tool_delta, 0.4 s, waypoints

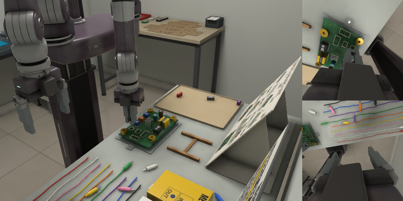R -265 362 559, 0 100 1, -57 1 -82, 94. L -85 539 812, 1 100 0, -94 0 34, 12. Base. Camera 606, -1 50 87, 100 2 0

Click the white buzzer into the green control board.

R500500500499500500500 L502500512500501500488 B501500500
